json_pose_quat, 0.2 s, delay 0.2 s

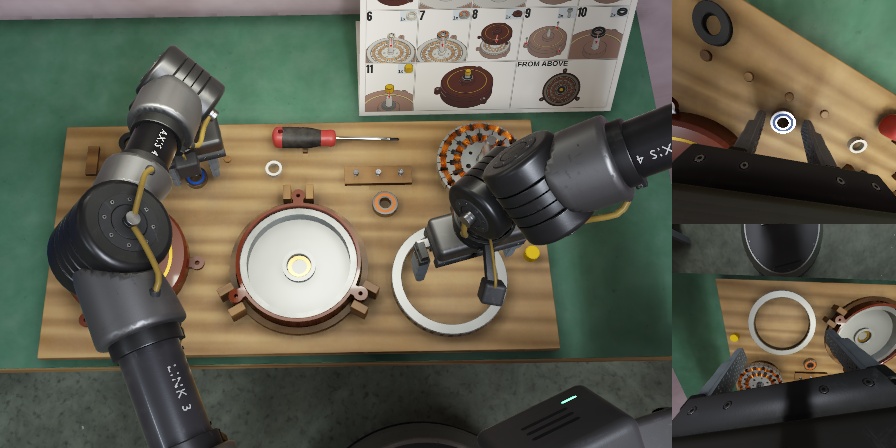R 379 -75 187, 0 0 -100, 0 100 0, 110. L 669 242 41, 0 0 -100, -2 -100 0, 50. Base. Camera 128 166 1088, 35 -10 -93, -28 -96 0
{"right": {"position": [0.379, -0.075, 0.187], "rotation": [0.000, 0.000, -1.000, 0.000], "gripper": 0.110}, "left": {"position": [0.669, 0.242, 0.041], "rotation": [0.001, 1.000, -0.010, 0.000], "gripper": 0.050}, "base": [0.000, 0.000, 0.000]}

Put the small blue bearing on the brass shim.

{"left": {"position": [0.669, 0.242, 0.040], "gripper": 0.010}}
